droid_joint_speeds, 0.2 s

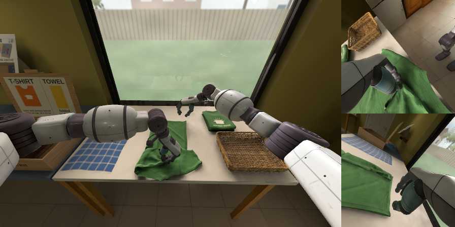R joints 99 29 -66 58 107 -59 -56, 939 -96 87, 7 20 -98, 32 92 22, 28, tips 21 34 153, 30 83 155, 6 82 155. L joints 108 38 -94 112 84 -68 -20, 590 28 32, 2 34 -94, 7 94 34, 0, tips 21 -50 153, 31 -66 155, 5 -61 153. Torso joints 413. Base. Head 0 35. Camera 233 0 581, 82 0 -57, 0 -100 0

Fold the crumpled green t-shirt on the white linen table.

[0.00, 0.00, 0.00, 0.00, 0.00, 0.00, 0.00, 0.76, 0.000, 0.000, 0.000, 0.000, 0.000, 0.000, 0.000, 0.000, 0.000, 0.00, 0.00, 0.00, 0.00, 0.00, 0.00, 0.00, 0.84, -0.005, 0.113, 0.017, -0.004, -0.091, 0.015, -0.005, -0.055, 0.005, 0.000, 0.000, 0.000, 0.00, 0.00, 0.00]
